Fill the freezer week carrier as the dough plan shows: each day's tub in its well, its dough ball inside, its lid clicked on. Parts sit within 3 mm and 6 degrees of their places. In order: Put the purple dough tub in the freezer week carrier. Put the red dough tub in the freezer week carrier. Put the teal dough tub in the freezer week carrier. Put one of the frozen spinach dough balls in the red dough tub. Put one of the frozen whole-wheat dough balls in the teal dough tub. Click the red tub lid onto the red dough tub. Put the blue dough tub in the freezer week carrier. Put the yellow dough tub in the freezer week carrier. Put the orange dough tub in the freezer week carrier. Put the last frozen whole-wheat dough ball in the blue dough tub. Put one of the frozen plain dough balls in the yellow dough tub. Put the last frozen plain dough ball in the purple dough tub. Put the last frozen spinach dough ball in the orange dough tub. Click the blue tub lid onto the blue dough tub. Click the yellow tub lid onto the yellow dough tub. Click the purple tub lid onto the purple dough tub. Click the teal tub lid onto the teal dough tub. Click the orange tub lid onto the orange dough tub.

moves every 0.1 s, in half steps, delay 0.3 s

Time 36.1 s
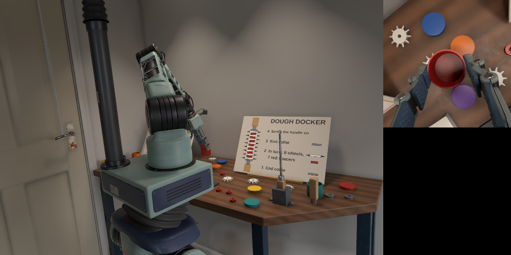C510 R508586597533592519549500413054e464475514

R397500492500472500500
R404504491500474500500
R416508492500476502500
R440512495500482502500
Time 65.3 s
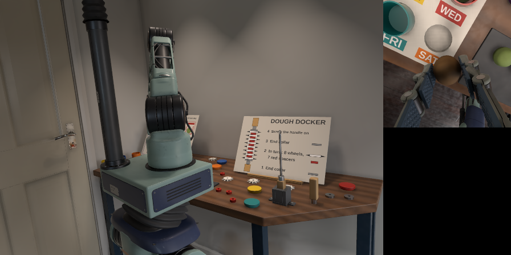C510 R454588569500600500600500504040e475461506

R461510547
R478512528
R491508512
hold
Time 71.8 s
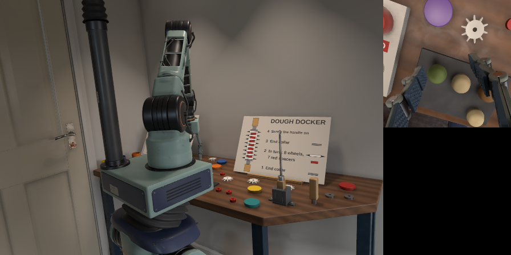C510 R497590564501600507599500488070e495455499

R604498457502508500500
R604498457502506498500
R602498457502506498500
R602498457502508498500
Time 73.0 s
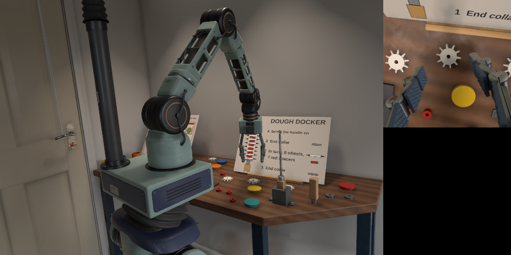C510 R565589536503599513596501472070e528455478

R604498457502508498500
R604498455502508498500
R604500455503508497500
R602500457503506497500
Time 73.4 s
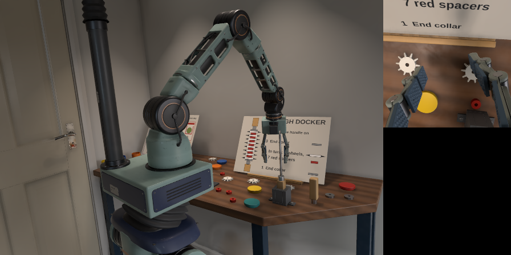C510 R587588526505599514595500468070e538459471

R604498455502506498500
R602502457502508498500
R604508457503508497500
R599518458503508497500
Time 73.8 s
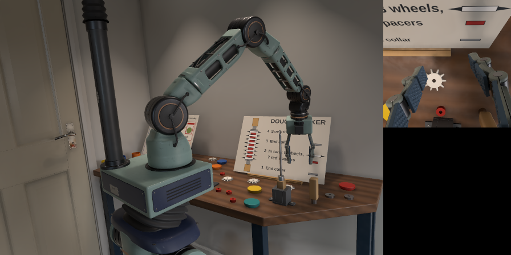C510 R610588517506599516593500463070e548467465

R595532459503508497500
R581552467503506497500
R563564475503506497500
R536560485
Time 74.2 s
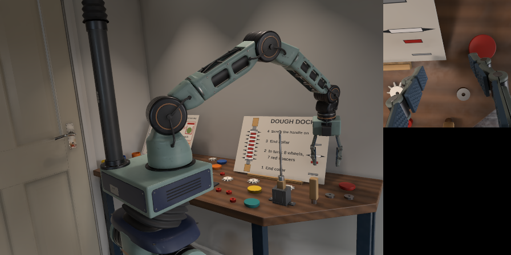C510 R635591506508598517590501457070e561484460

R515544495501504496500
R504522501
R500508502
R500500502500500500500
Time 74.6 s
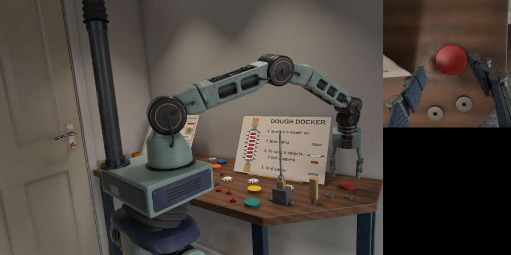C510 R646602502508598518589501454070e566497459

hold
hold
R500512500
R502524500
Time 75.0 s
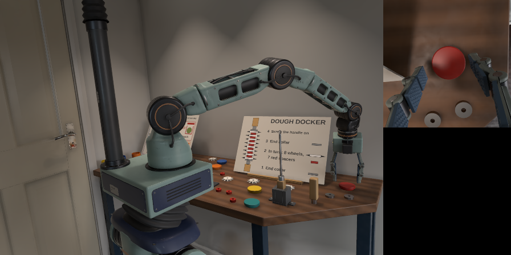C510 R647605502510598519588500453070e566498459

R504530501
R503526503500500500478
R502516502
R502508502
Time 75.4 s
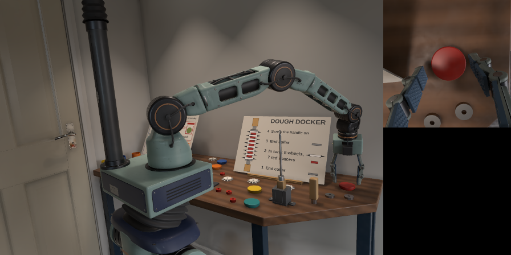C510 R647607502510598519588500453070e567500459

hold
R500502500
hold
hold
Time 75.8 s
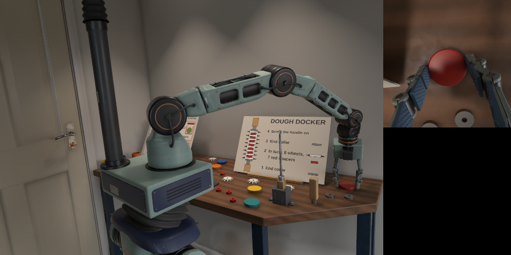C510 R647611502510598519588500453057e567504460

hold
hold
R500484500
R498464502
R495434503
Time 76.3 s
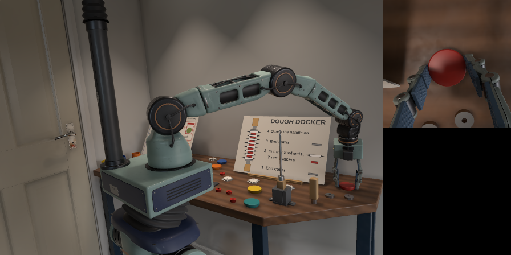C510 R647611502510598519588500453056e567504460

R489414506
R473404512
R456408523
R437422535
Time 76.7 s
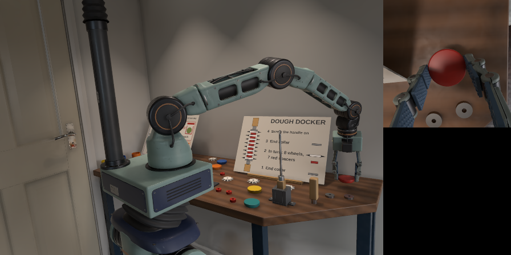C510 R647601503510598519588500453056e566498459

R421442542
R410464546
R405480549
R403494550
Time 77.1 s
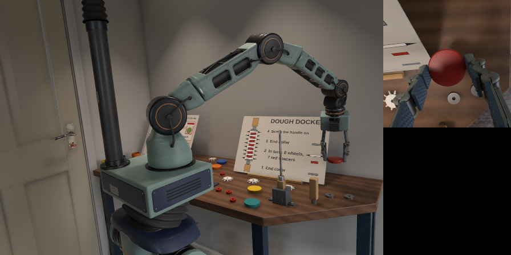C510 R635583508510598519588500453056e558479460

R403500550
R403504550
R403504550
R403504550
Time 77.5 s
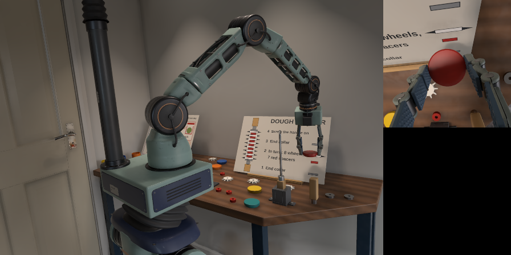C510 R615579519510598518588500453056e547465464

R405504551
R403504550
R403504550
R403504550
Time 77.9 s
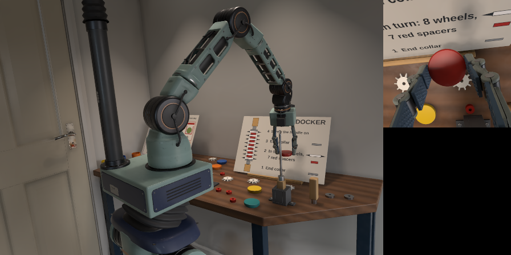C510 R593580530510598518588500453056e537457470

R403506552
R403504550
R401504552
R403504550
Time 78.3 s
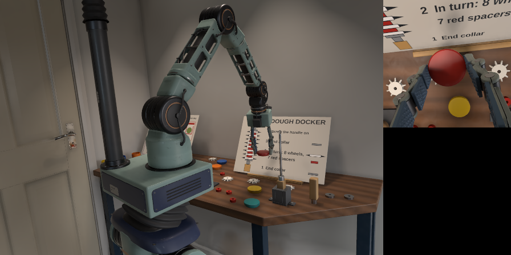C510 R572581541510598518588500453056e526453477

R403506550
R403504550
R401504550
R401504550
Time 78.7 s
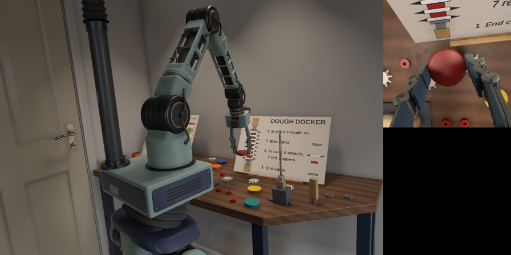C510 R550582552510598518588500453056e515451484

R403506550
R403506552502498500500
R403504552
R401504550
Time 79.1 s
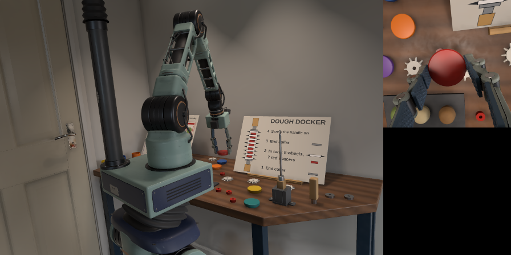C510 R529583562510598518588500452056e503451491

R401504550
R403504550
R401504550
R403504550
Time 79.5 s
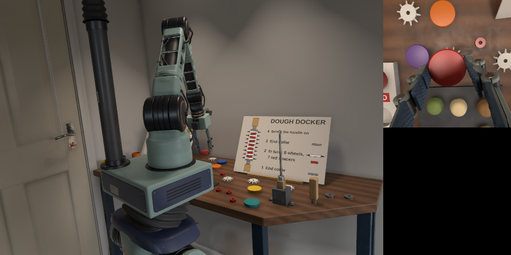C510 R507584573510598519588500453056e491454498

R403506550502500502500
R408508547
R417510541
R437512533
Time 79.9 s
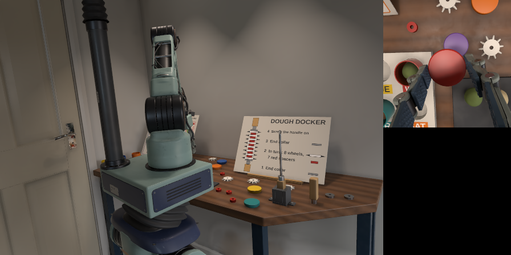C510 R486585584510598518588500453056e480459504

R460514522
R481510510
hold
hold
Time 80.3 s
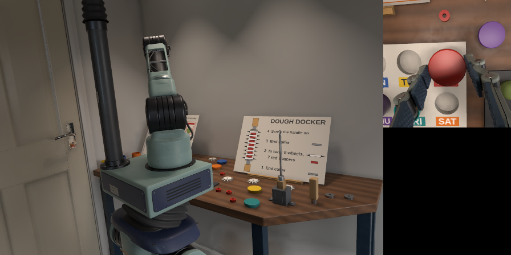C510 R470588593510598519588500453056e470466509

hold
R502512498
R503526497
R502534498
